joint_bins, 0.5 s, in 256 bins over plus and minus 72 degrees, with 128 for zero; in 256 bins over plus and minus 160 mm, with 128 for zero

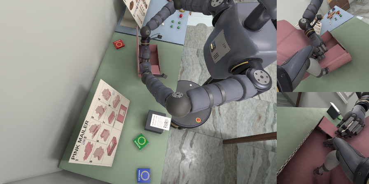R joints 42 53 -65 98 95 -55 -62, 441 -177 16, 2 4 -100, 1 100 4, 96, tips 15 -10 123, 21 106 124, 4 99 126, -13 107 122, -28 104 103. L joints 95 17 -132 94 -2 13 84, 452 -56 77, 0 -22 -98, 2 98 -22, 38, tips 16 -20 124, 21 -72 124, 4 -73 124, -12 -70 122, -28 -72 109. Torso joints 689. Base. Camera 546 470 973, -3 -38 -92, -100 6 1

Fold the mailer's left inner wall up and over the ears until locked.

128 128 128 129 127 128 129 213 129 128 128 128 128 128 129 133 127 128 128 128 128 128 128 129 128 127 129 128 127 128 17 128 126 128 128 133 127 128 132 128 128 131 128 128 132 128 128 128 128 128
